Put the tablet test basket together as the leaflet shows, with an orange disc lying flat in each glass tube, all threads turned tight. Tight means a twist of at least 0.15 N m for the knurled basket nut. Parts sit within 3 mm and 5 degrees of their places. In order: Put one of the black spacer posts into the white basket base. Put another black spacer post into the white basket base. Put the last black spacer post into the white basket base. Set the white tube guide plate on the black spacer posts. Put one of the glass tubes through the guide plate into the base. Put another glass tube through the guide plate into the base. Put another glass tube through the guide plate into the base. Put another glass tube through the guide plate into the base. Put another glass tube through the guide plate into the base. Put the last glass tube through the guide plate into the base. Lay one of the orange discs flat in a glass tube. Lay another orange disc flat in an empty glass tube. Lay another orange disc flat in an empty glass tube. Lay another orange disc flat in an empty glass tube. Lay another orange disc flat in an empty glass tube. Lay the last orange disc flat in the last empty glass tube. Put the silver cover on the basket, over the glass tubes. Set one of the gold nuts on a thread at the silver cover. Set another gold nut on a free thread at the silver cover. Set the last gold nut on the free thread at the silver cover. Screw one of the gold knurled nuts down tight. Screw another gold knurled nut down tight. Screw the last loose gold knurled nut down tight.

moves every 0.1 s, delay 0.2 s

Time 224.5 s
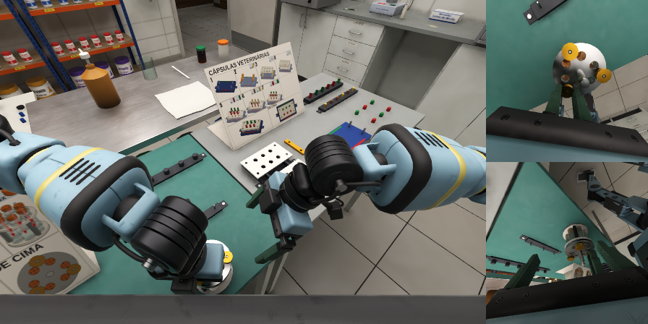C547 R506605299448585493512499401110e610560293 L478618279500600500600500496021e405550303 E500547

R491510493497500519500
R491510493497500519500
R491510493498500518500
R492510493498500518500
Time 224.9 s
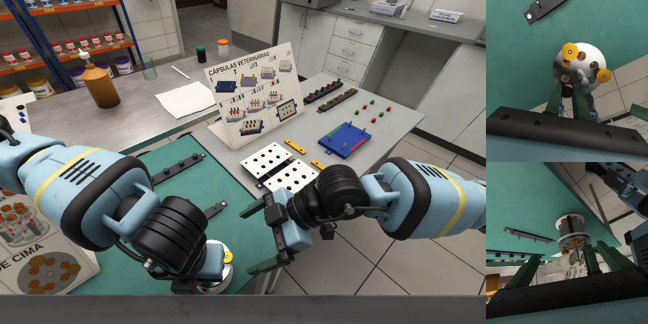C547 R501610296426567490513499401110e616570284 L478618279500600500600500496021e405551303 E500547

R492509493497500519500
R492509493497500518500
R493509494498500517500
R495506496499500512500
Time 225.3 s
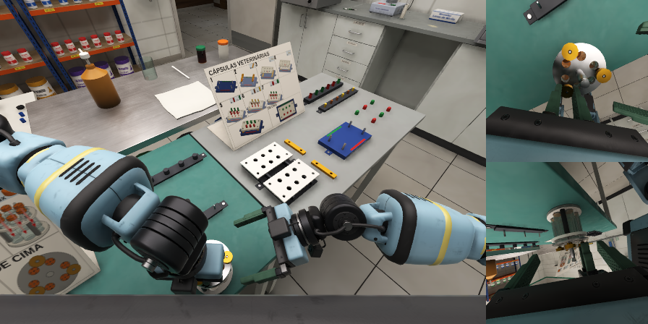C547 R498614292411543488513499401110e619580276 L478618279500600500600500496021e405551303 E500547

R497504497499501507500
R498502498500500505500
R499501499500500503500
hold
